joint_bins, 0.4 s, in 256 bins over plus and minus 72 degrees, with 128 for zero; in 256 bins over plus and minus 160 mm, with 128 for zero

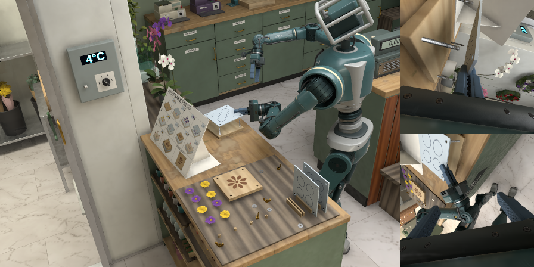R joints 92 34 -95 74 -54 74 -159, 526 -93 1071, -16 55 -82, 19 -80 -57, 110. L joints 41 9 -82 80 -42 -101 11, 542 90 946, 86 50 -5, 3 4 100, 3. Torso joints 474. Base. Camera -447 1700 2034, 52 -67 -54, -82 -57 -9

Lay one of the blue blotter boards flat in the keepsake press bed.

128 128 128 128 128 128 128 255 127 129 128 128 128 128 129 0 128 128 128 128
